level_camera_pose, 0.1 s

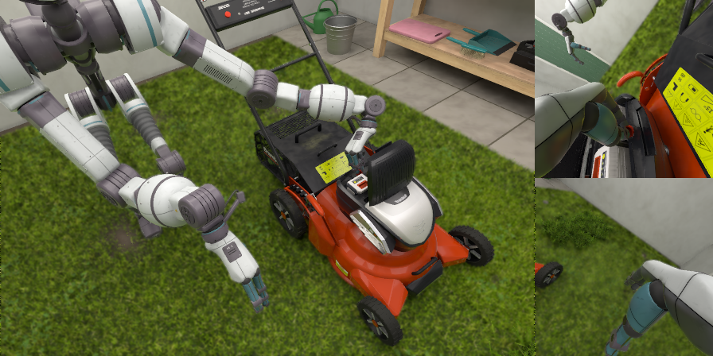R -122 783 371, 1 100 0, 55 0 -84, 119, tips 21 -14 152, 30 130 154, 6 130 155. L 297 946 919, 18 92 -34, 72 11 69, 0, tips 19 -49 153, 25 -67 154, 9 -56 79. Camera 1334, -6 72 69, 100 9 0
R470696343501600500555500416119t500500500i500500500m500500500 L574736480518592466572511569000t500500500i500500500m500500500

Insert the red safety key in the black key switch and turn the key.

L574736480520591464572512568001t504482494i503516494m500500501
